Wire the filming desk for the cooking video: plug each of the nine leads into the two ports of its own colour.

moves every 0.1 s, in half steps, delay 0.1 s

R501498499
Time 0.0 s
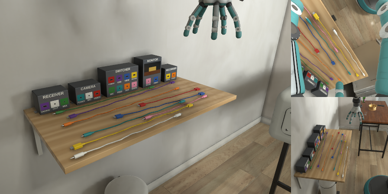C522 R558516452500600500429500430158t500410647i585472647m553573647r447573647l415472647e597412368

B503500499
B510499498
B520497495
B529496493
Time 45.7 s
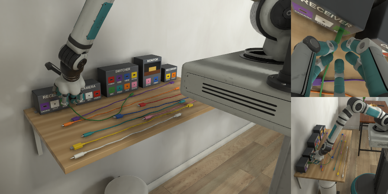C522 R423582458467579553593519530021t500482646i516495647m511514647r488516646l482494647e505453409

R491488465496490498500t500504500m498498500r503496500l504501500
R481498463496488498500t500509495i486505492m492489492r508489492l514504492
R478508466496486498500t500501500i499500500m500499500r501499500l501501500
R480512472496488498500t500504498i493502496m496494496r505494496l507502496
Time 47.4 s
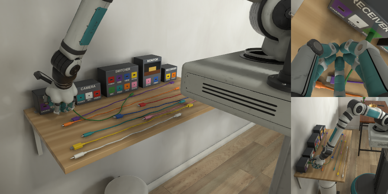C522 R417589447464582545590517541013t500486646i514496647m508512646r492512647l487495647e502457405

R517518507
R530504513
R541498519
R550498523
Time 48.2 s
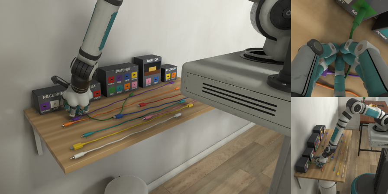C522 R430594454464582545590517541012t500486646i514496647m508511646r492512647l487495647e504455411

R551498524
R548498524
R551498524
R551498524
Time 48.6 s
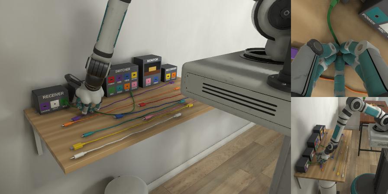C522 R440593460464582545590517541012t500486646i514496647m508511646r492511647l487495647e508452415

R551498524
R551498524
R543498521
R533494516t500498500i502500500m501501500r499502500l498500500
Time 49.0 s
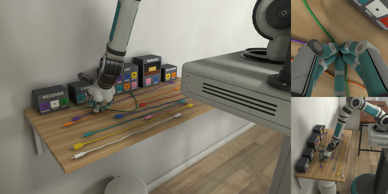C522 R450593465464582545590517541012t500486646i514496647m508512646r492511647l487495647e512449420

R518480508t500495500i505498500m503504500r497504500l495499500
R507464502t500493500i506498500m504505500r496505500l493498500
R503448497
R504442499r498503500l497499500
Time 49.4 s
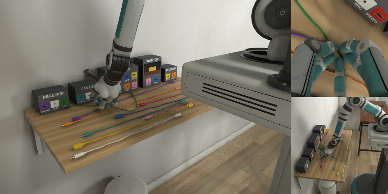C522 R454590468464582545590517541019t500482646i517494647m510514646r490514646l483495646e515445421

R503448500
R503460500
R503478500
R503492500
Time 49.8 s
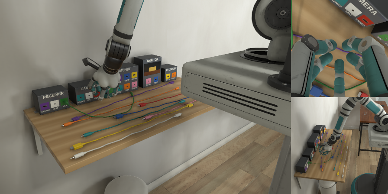C522 R455579467464582545590517541026t500479646i520494647m512517646r488517646l480494646e521438418

hold
hold
R501496499499496501500
R500494497499492499500
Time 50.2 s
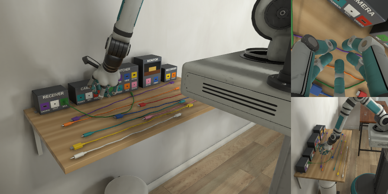C522 R454578467464582545589517541026t500479646i520494647m512517647r488517646l480494646e521437418

R497492497496486496500
R495494497495478494500
R495496497492470491500
R493498495491464490500
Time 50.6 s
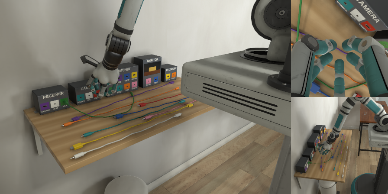C522 R453578467462585537584515552026t500479646i520494647m512517647r488517646l480494646e522436419

R491498492491458490500
R492500494491458490500
R493502495492464494500
R495502494493470498500
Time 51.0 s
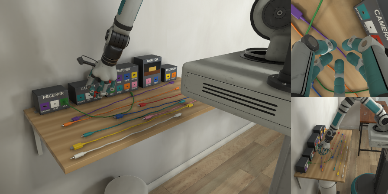C522 R450578465461590520566513574026t500479646i520494647m512517647r488517646l480494646e524437422

R495502494494470500500
R492502494493464501500
R490504495491458502500
R492506494491456502500
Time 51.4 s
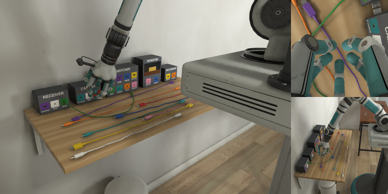C522 R448579463458591505546517587026t500479646i520494647m512517647r488517646l480494646e524439426

R492506494493456504500
R491506492494458505500
R492506494494460508500
R492506494494460511500
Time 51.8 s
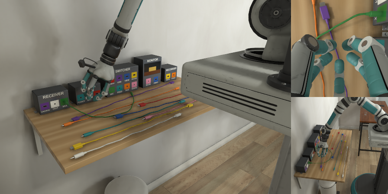C522 R446581461457589486515522596026t500479646i520494647m512517647r488517646l480494646e523444431

R490506495494458514500
R489508494494458514500
R491508492495460515500
R491508492495460518500
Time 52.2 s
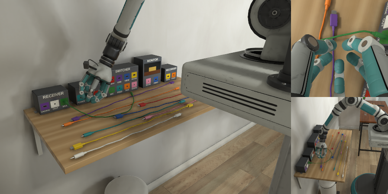C522 R443583459456584468482527595026t500479646i520494647m512517647r488517646l480494646e521451436

R492508494496460520500
R492510494494462521500
R491512492494464521500
R493512493496470517500
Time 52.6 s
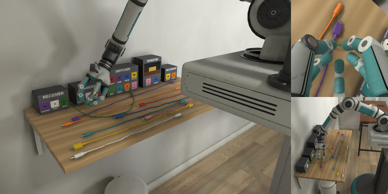C522 R440585457456576452452525584026t500479646i520494647m512517647r488517646l480494646e519460441

R495508494498478513500
R496506496498486510500
R500504497500494506500
R501500499500498503500
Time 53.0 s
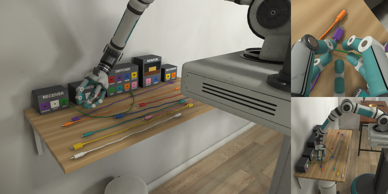C522 R439587456458571444438522575026t500479646i520494647m512517647r488517646l480494646e517467444

hold
hold
R498502491504500496500t500501500i498501500m499499500r501499500l501500500
R493504480510500491500t500503499i495502498m497496498r503496498l504501498
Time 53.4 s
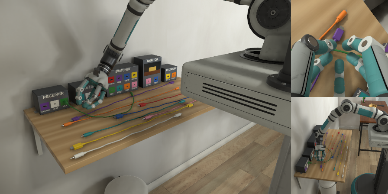C522 R439587456458571444437522575026t500479646i520494647m512517647r488517646l480494646e517468444

R488506468516500488500t500512494i483505490m490486491r510486491l516505491
R485510465518500487500t500501500i499500500m499499500r501500500l501500500
R488512471515500490500t500507497i490503495m494492495r506492495l510503495
R493516480509500492500t500495503i508498504m504506504r496506504l493498504
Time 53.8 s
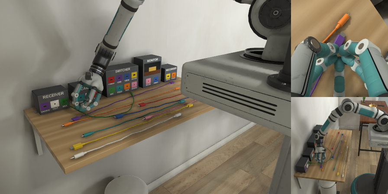C522 R435590449464580453439518577012t500485644i512496643m508510643r492511643l488496643e514464438

R498516491504500496500
R502516496l493498504
R502512496500502500500
R498506494500506500500
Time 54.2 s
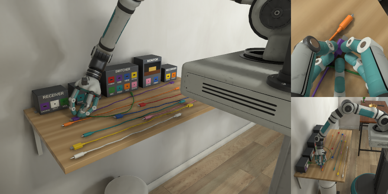C522 R435594447466583455439517578020t500481646i517494646m510515646r491515646l483494646e512466436

R491502490500510500500r498501501
R484500485500514500500r497501501
R481500482500518500500
R480498480500518500500r498501501
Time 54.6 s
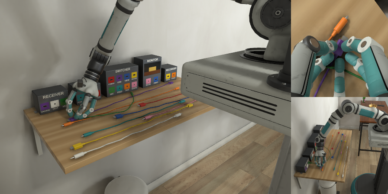C522 R432594445463583458446518583021t500481646i518494646m511515646r489515646l482494646e511465435

R480498483500518500500r498501501l499499500
R480498483500518503500
R483498483500516503500
R485498486500514500500r499502501
